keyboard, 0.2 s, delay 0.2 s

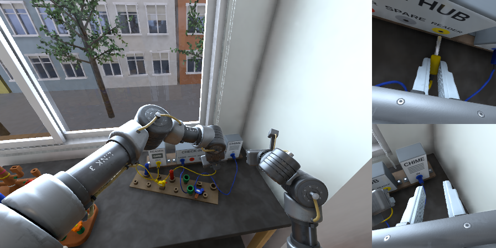R 286 439 433, 18 57 80, 98 -15 -12, 30. L 142 612 517, 15 89 43, 96 -23 14, 14. Base. Camera 660, 0 57 82, 100 0 0

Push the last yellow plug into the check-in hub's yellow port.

L> a1 w5 x13
